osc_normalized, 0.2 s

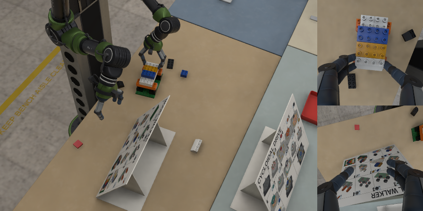R 314 -328 318, 0 0 -100, -2 100 0, 76, tips 0 -47 145, 12 46 146, -12 46 146. L 201 104 101, 11 -22 -97, -94 -34 -3, 57, tips 0 36 144, 12 -38 147, -12 -38 146. Base. Camera 941 -926 1536, -32 48 -82, 81 58 2

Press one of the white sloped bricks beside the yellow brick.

[0.000, 0.000, 0.000, 0.000, 0.000, 0.000, -0.20, 0.000, 0.000, 0.000, 0.000, 0.000, 0.000, 0.000, 0.000, 0.000, -0.001, 0.000, -0.026, 0.000, 0.000, 0.000, 0.34, 0.000, 0.000, 0.000, 0.000, 0.000, 0.000, 0.000, 0.000, 0.000, 0.000, 0.000, 0.000]
